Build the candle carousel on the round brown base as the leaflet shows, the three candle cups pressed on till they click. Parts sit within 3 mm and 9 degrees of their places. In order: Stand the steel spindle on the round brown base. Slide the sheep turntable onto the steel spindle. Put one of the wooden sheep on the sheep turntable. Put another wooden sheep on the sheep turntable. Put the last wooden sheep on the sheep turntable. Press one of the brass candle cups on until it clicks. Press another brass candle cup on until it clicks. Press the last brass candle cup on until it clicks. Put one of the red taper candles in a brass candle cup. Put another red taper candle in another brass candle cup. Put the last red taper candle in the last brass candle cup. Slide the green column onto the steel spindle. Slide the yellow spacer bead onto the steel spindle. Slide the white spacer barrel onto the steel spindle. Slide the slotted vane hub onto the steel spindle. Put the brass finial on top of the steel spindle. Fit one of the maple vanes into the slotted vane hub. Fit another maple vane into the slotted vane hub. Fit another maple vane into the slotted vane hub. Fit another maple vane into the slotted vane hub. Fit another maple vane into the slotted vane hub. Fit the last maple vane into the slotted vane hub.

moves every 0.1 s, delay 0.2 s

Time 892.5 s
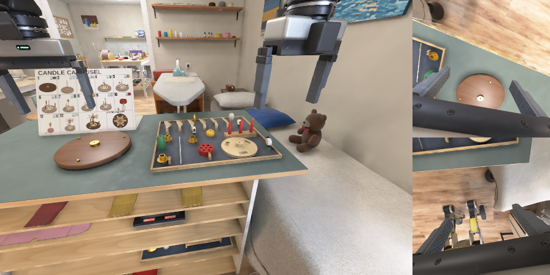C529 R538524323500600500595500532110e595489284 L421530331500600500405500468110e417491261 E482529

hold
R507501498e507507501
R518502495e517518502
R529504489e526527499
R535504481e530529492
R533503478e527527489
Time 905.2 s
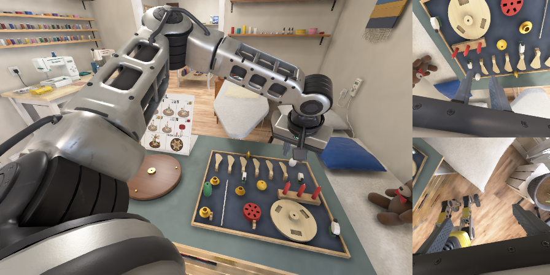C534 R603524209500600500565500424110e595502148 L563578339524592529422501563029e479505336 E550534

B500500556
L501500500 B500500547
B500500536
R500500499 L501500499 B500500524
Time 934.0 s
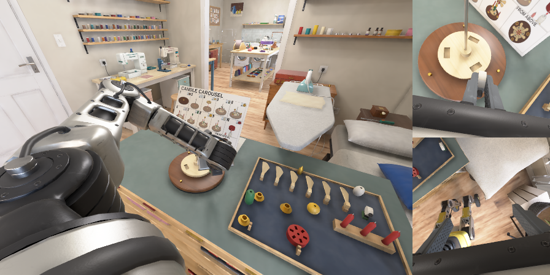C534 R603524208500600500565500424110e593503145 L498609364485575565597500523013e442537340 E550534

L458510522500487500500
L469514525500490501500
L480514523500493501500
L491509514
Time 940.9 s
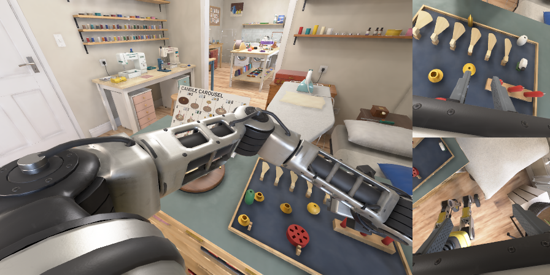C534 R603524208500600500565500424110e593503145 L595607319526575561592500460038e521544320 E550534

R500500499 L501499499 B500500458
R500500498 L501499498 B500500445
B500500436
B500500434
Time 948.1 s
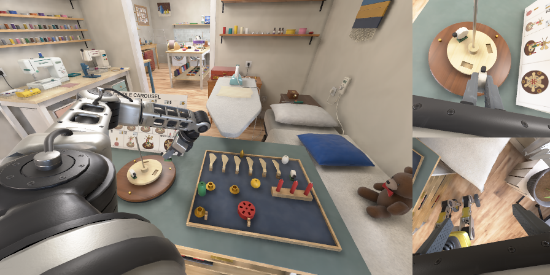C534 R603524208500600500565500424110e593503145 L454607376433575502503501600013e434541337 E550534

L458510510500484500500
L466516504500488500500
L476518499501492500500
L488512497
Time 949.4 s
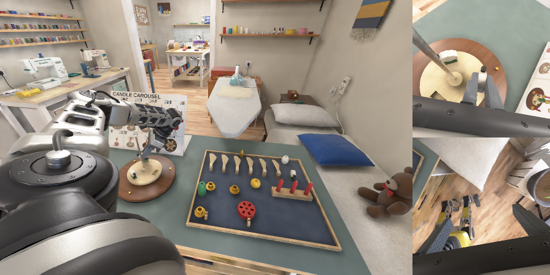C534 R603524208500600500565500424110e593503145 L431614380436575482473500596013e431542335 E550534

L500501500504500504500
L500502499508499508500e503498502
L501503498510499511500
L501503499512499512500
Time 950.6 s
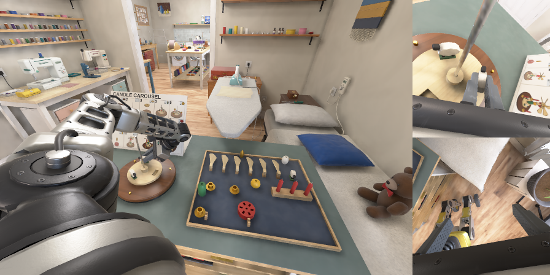C534 R603524208500600500565500424110e593503145 L432617379420560496475473593013e435544337 E550534

L500501502483499493500
L499502503485499491500
L497503502492500488500
L496504501500501486500
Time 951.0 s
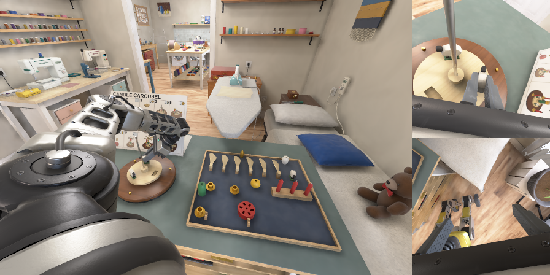C534 R603524208500600500565500424110e593503145 L432618380427565480471496596013e438545338 E550534

L497503500503500490500
L499503499
hold
hold
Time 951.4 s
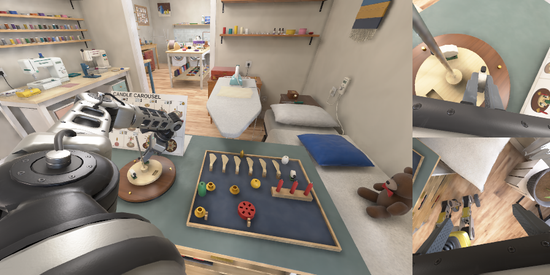C534 R603524208500600500565500424110e593503145 L431619380436575481471499596013e433543336 E550534

hold
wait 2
L499500500499501500500
L499501500499502500514
L499501500500502500500
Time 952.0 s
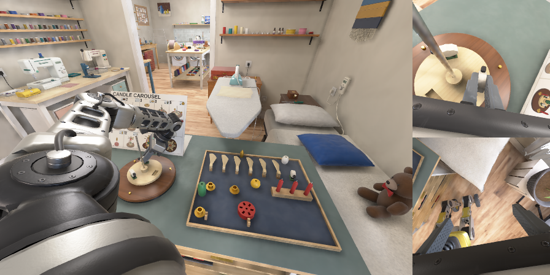C534 R603524208500600500565500424110e593503145 L431619380436575481471500596013e433543336 E550534

hold
hold
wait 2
L500486500
L503473501500500499510
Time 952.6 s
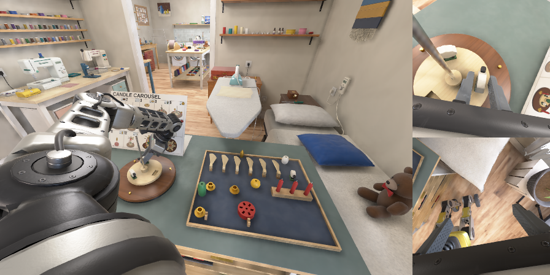C534 R603524208500600500565500424110e593503145 L430619380436575482473500596027e433543336 E550534

L514469506501498497500
L529473510502497494507
L544485506503495491500
L553497499504494489500
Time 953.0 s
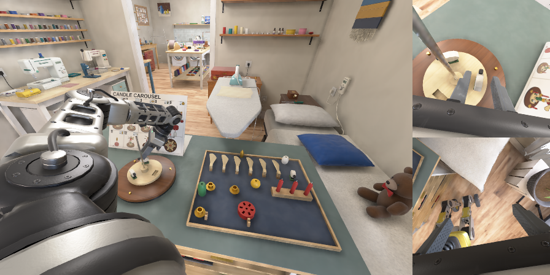C534 R603524208500600500565500424110e593503145 L434609382439577482472500596038e432540336 E550534

L558504494505493488500
L559505493505493487500e515499507
L558506493505493487500
L558505493505493487500
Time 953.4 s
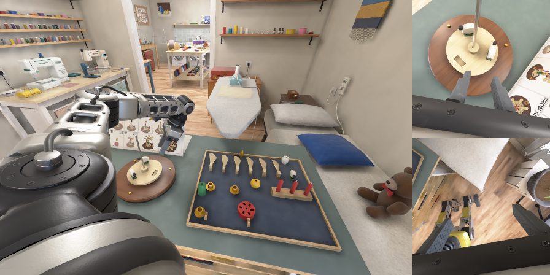C534 R603524208500600500565500424110e593503145 L454607382452586483464499593038e436541338 E550534

L558506493506493488500
L558505493506493488500
L558505493506493488500
L557504494506493488500
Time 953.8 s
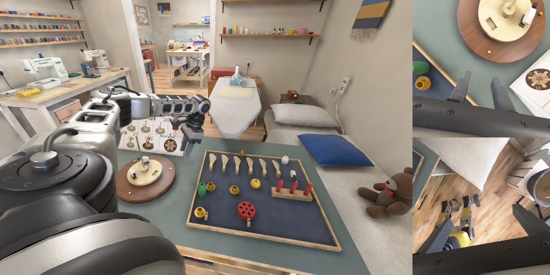C534 R603525208500600500565500424110e593503145 L483610379472595487454498589038e445542341 E550534

L557504494507494488500
L558504495508494488500e520502504
L558504495508493489500e524502504
L558503495508493489500e523504502
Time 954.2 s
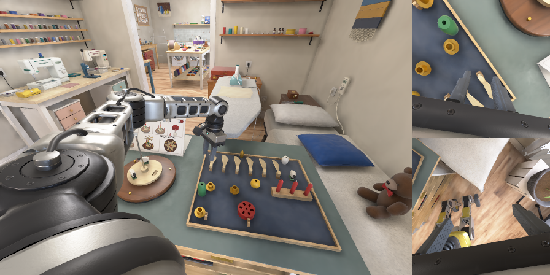C534 R603525208500600500565500424110e593503145 L507612376490599495445499583038e453544343 E550534

L557504494508493488500e525504502
L557504494508493489500e526506500
L557503495509494489500e529508499
L557503495509494490500e531507497
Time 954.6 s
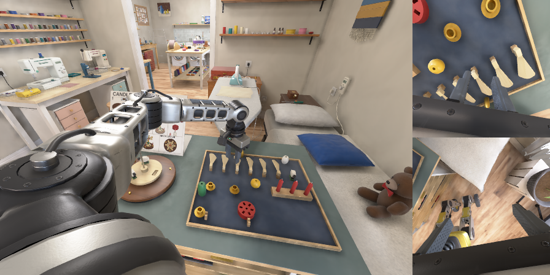C534 R603524208500600500565500424110e593503145 L532613374506600507436499577038e465545344 E550534

L556503496509493490500e535506496
L557503496510493490500
L556502496510493490500
L556502496510493491500
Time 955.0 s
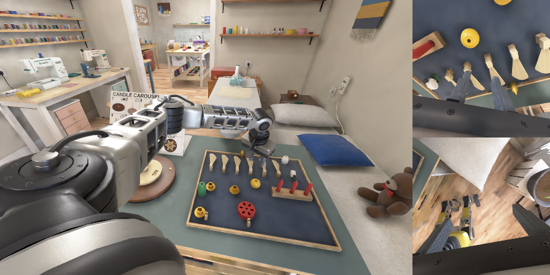C534 R603524208500600500565500424110e593503145 L557615372519596521428499570038e480549342 E550534

L556503496511493491500
L553505496510494491500
L540510497508496493500
L525514499506497496500
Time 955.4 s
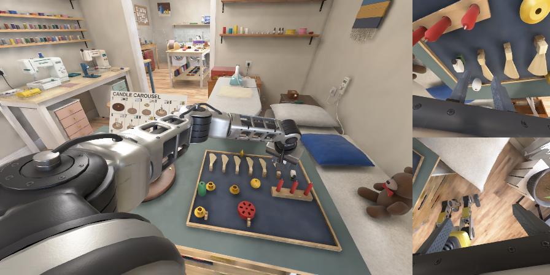C534 R603524208500600500565500424110e593503145 L581616370528588537421499562038e499553335 E550534

L512510500503498498500
L503504501
hold
hold
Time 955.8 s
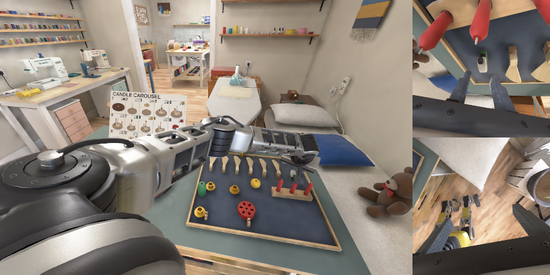C534 R603524208500600500565500424110e593503145 L591620370531584544419500558038e506555330 E550534

hold
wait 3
L500500501
hold
L500500500
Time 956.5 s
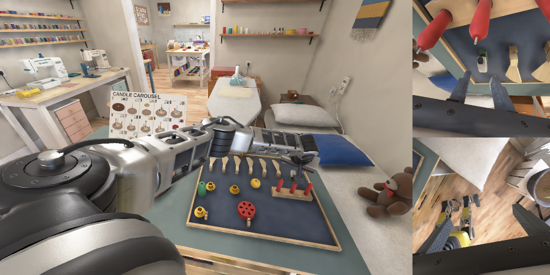C534 R603524208500600500565500424110e593503145 L591620370531584544419500558038e506556330 E550534

hold
L499498500500498500500
L500495500500495500500
L500494500500491500500
L500497499500487500500
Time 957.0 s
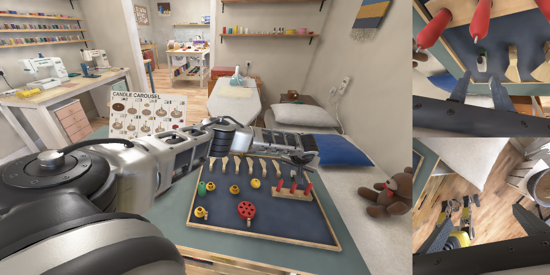C534 R603524208500600500565500424110e593503145 L591619370530584545417500556038e506555330 E550534

L500500499500484500500
L500500499500484500500
L500502499500486500500
L500506500501490500500
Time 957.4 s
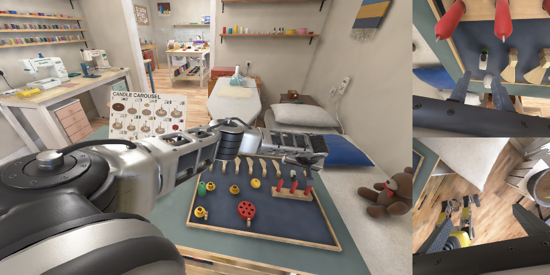C534 R603524208500600500565500424110e593503145 L591618370521584550408500539038e510555328 E550534

L499507500500494500500
L499504500500497500500
hold
hold
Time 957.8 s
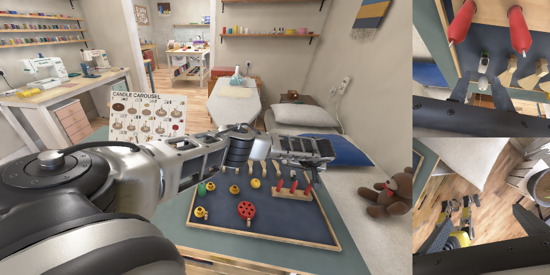C534 R603524208500600500565500424110e593503145 L591620370514584552404500527038e515556323 E550534

hold
L500508501500501500488
L500517500500502500500
L500519499
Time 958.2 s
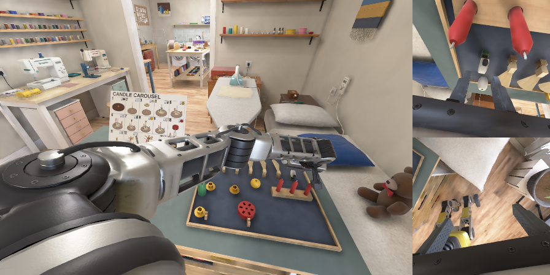C534 R603524208500600500565500424110e593503145 L591621370514584552404500527025e516557322 E550534

L500514500
L501507500
hold
hold
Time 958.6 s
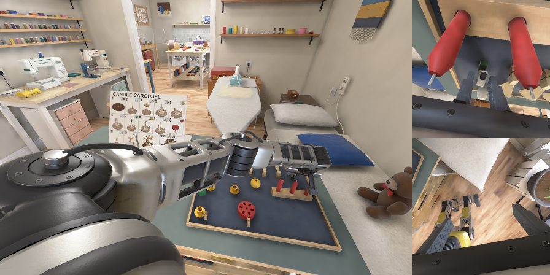C534 R603524208500600500565500424110e593503145 L591628370515584552404500528026e517560319 E550534

L500500500500500500474
hold
hold
hold
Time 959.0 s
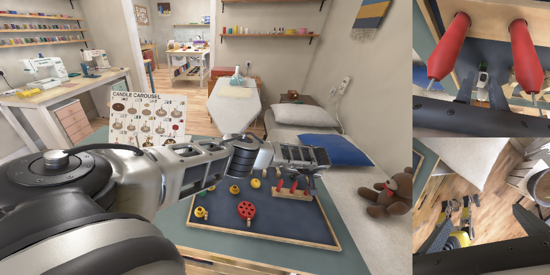C534 R603524208500600500565500424110e593503145 L591628370515584552404500528013e517560319 E550534

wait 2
L496487503500503500500e487489516
L490475505500507500500
L481471509500512500500
L475474510500517500500
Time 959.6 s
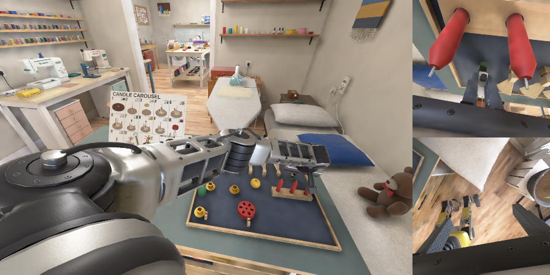C534 R603524208500600500565500424110e593503145 L589622371518584552406500533013e512556326 E550534

L472481508499519500500
L472488504499519500500
L472494502500519500500
L472497500500519500500
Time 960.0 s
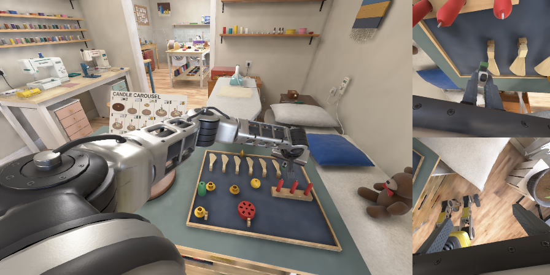C534 R603524208500600500565500424110e593503145 L578614373531584545417500556013e492551338 E550534

L471498499500519500500
L471498499500519500500
L472498499500519500500
L472499499499519501500e467491503
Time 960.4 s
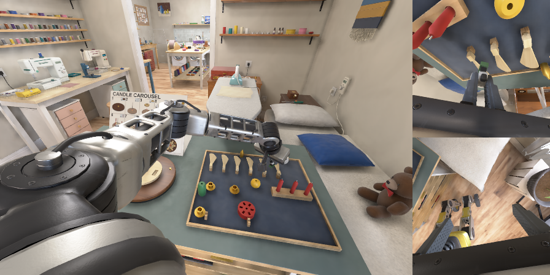C534 R603524208500600500565500424110e593503145 L565613373542584535437500577013e473549343 E550534

L472499499499519501500e468490501
L471498499500519500500
L471498498500519500500
L471498498500519500500
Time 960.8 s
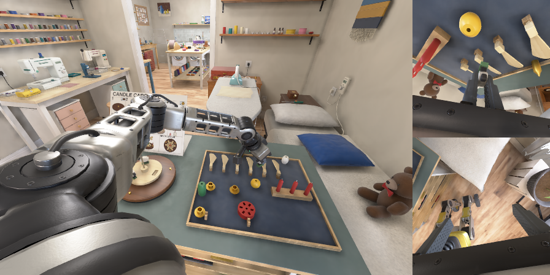C534 R603524208500600500565500424110e593503145 L553612372550584521461500592013e459546343 E550534

L471499498500519500500
L470499498500519500500
L470499498500519500500
L471498499500519500500
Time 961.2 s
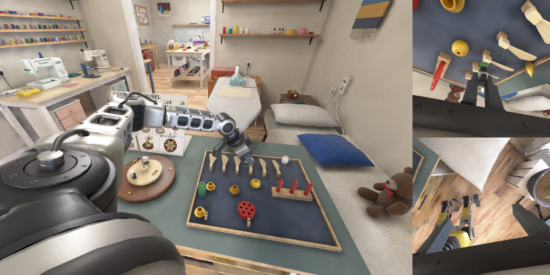C534 R603524208500600500565500424110e593503145 L542612371554584509484500599013e449545342 E550534

L470499498500520501500
L470498498500520501500
L470498498500519500500
L469499499500519500500
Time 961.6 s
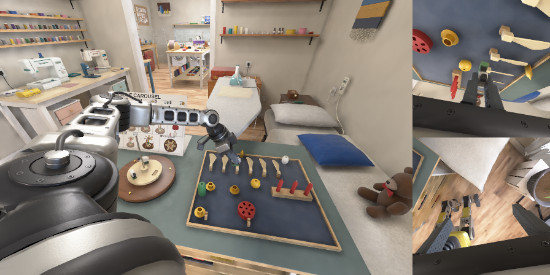C534 R603524208500600500565500424110e593503145 L529611371554584493513500599013e441544339 E550534

L469499498500519500500
L469499499500519500500
L469499499500519500500
L469498498500519500500
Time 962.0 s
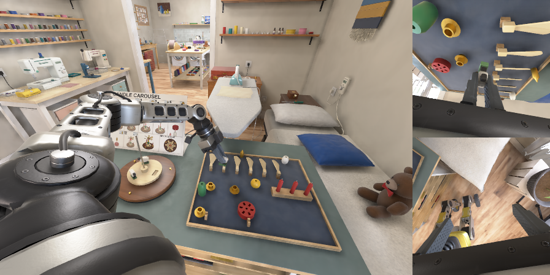C534 R603524208500600500565500424110e593503145 L514610370549584477543500590013e435543337 E550534

L469498498500520500500
L468499499500520501500
L468499499500519501500
L468499499501519500500
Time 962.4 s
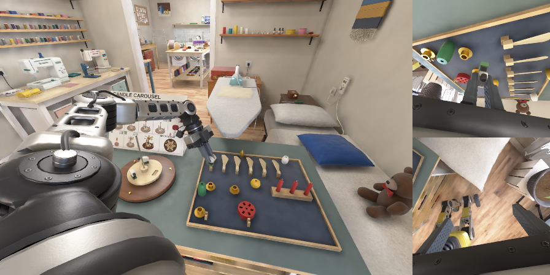C534 R603524208500600500565500424110e593503145 L502609369542584465564500577013e434543336 E550534

L468498499501519500500
L468498500500519500500
L469498500500519500500
L468499500500519501500
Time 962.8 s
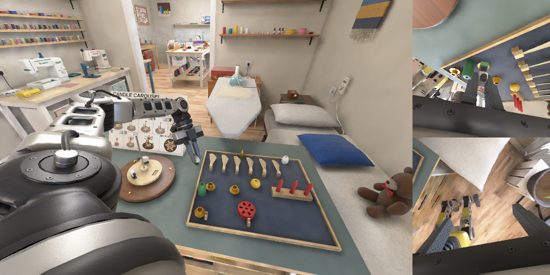C534 R603524208500600500565500424110e593503145 L487609368529584454585499553013e432542336 E550534

L468499499500519501500
L468499500500519500500
L467498500500519500500
L467498500500518501500
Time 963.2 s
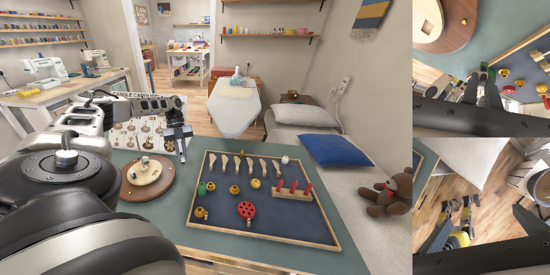C534 R603524208500600500565500424110e593503145 L475608368517584449595500530013e432542336 E550534

L468498501500519501500
L468499500500519500500
L468505498500519500500
L468511495500518500500
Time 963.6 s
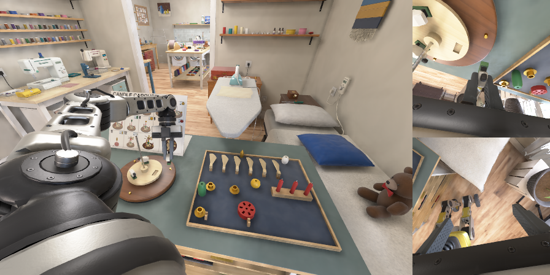C534 R603524208500600500565500424110e593503145 L459607368500584446600500499013e430541334 E550534

L473517492500515500500
L480519490500512500500
L489513493
L497505498500502500500
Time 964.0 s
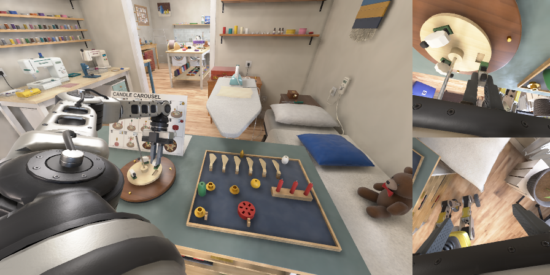C534 R603524208500600500565500424110e593503145 L447614365487584448597500476013e427541333 E550534

hold
hold
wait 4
Le499503498
hold
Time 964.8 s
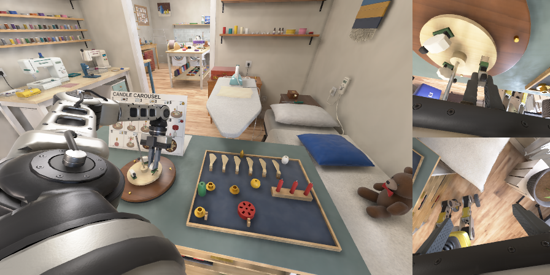C534 R603524208500600500565500424110e593503145 L447615364486584448597500474013e427541332 E550534

L500500500499500504500
L501501500497500509500
L502503500495500514500e519517508
L502503501495501516500
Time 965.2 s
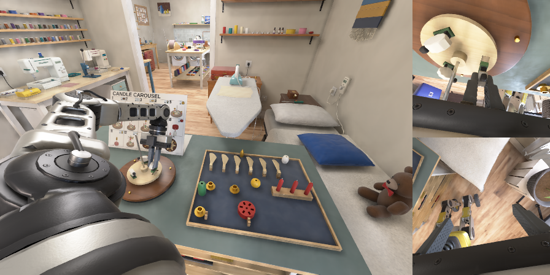C534 R603524208500600500565500424110e593503145 L447614364483583447597503474013e428543333 E550534

L501503500496501515500
L502502500497500513500
L501503500498500508500
L500504501
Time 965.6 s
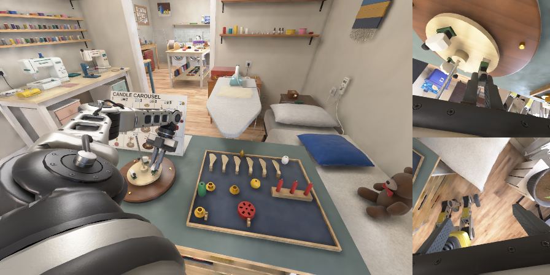C534 R603524208500600500565500424110e593503145 L447616364466574442594522473013e437550337 E550534

L500503502
L502502503500500499500
L502501503498500493500
L501500502497499487500
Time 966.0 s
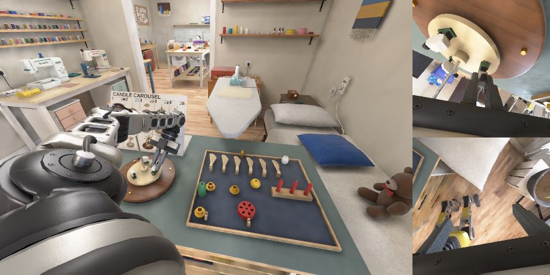C534 R603524208500600500565500424110e593503145 L448618365463571440593526473013e440552337 E550534

L499500500498499487500
L499500500499499492500
L500500500499500495500
L500501500500500496500
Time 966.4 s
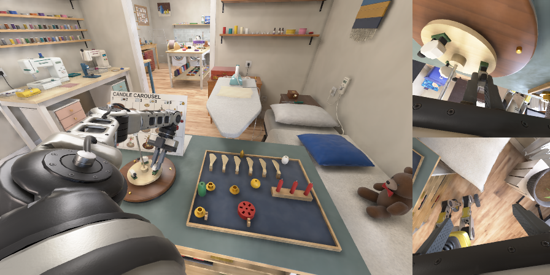C534 R603524208500600500565500424110e593503145 L448618365474574438596511473013e438551337 E550534

L500501500500500496500
L500500500500500495500
L503500500500500495500e496507497
L504500500500500495500e496516494
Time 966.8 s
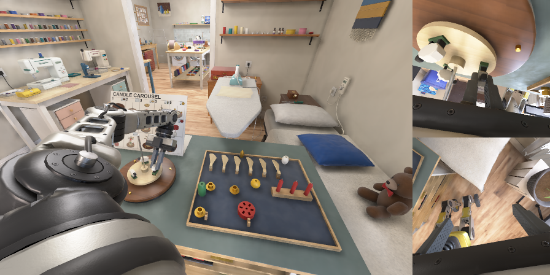C534 R603524208500600500565500424110e593503145 L447618365479575438596505473013e436550336 E550534

L502501499500500495500e495520492
L498502499506499495500
L498503499512500495500
L498502498510500496500
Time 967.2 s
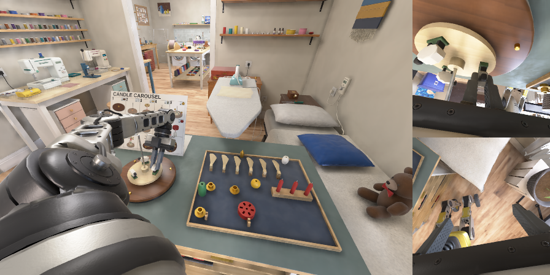C534 R603524208500600500565500424110e593503145 L447618365483577438596499473013e432555333 E550534

L499503497
hold
hold
hold
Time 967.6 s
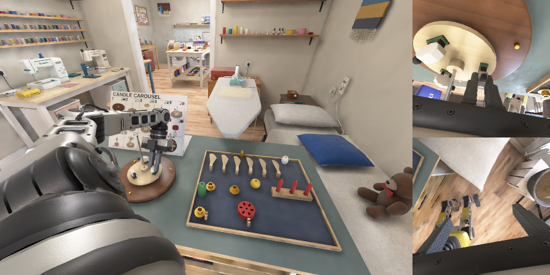C534 R603524208500600500565500424110e593503145 L447619364487584447596498473013e426549331 E550534

hold
L500500500500500500514
hold
L500500500
hold
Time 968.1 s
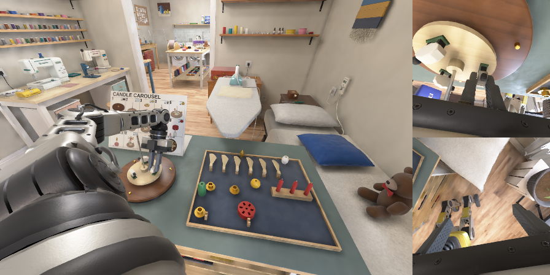C534 R603524208500600500565500424110e593503145 L446619364487584447596498474027e426549331 E550534

hold
L500487500
L503475500501500500505
L517476497506500499500
L534486493510500498511
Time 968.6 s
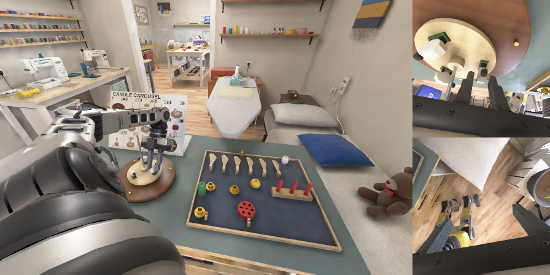C534 R603524208500600500565500424110e593503145 L447614364487584448596498474027e425546331 E550534

L546495491513500497500
L552501491514500496505
L554504490515500495500
L554504490515500495500
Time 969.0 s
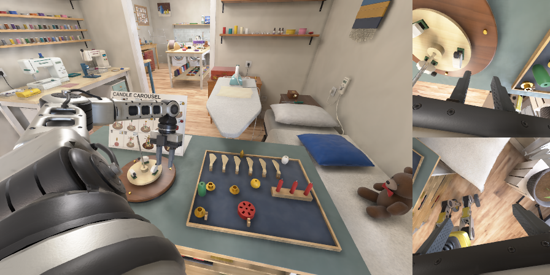C534 R603524208500600500565500424110e593503145 L465611361490593464596500473043e423541330 E550534

L554504491515500495500
L554504491515500495500
L554503491515500495500
L554503491516500495500
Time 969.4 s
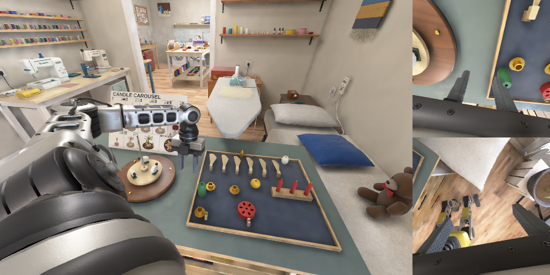C534 R603524208500600500565500424110e593503145 L488613357496599486596500473043e427549332 E550534

L554505491516500495500
L553507490515500495500
L551511491514500496500
L547516492513500496500
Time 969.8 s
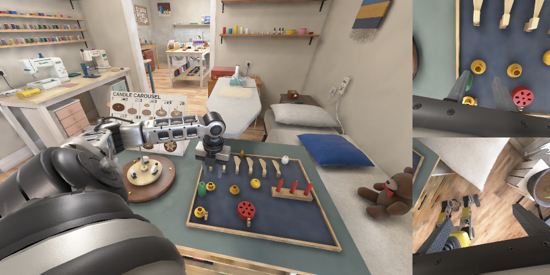C534 R603524208500600500565500424110e593503145 L511615354503600509596500473043e439563333 E550534

L535521494510500497500
L521521496507500498500
L509514498
hold
